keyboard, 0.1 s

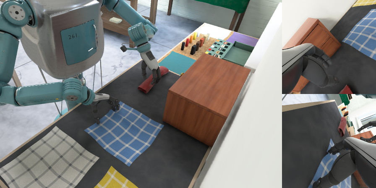R -113 673 602, 29 94 -19, 61 -3 79, 91, tips 16 -7 124, 20 95 127, 4 104 125. L 74 574 748, 0 100 0, -72 0 69, 36, tips 15 -22 125, 21 -72 125, 4 -72 125. Base. Camera 687, 4 67 74, 100 -6 0

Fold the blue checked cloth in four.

R> a5 w4 x2
